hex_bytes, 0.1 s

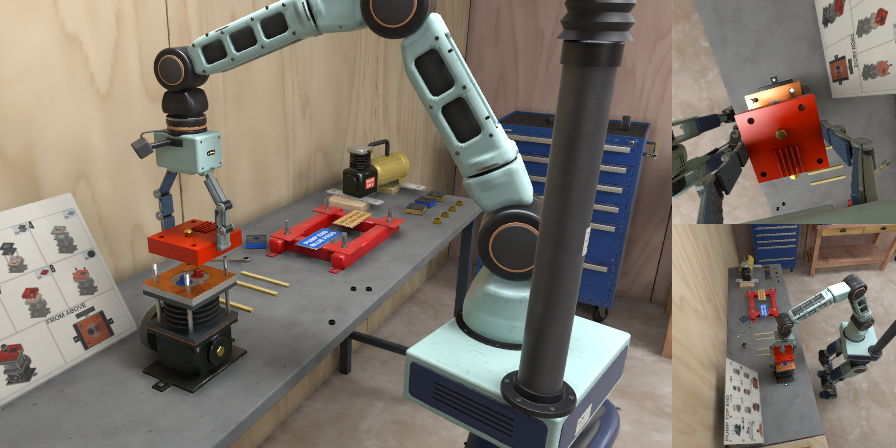R -237 365 936, 0 100 0, -87 0 50, 112. Base. Camera 605, 1 34 94, 100 -2 0

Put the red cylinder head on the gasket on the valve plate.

8077FE80380080080046F800800800
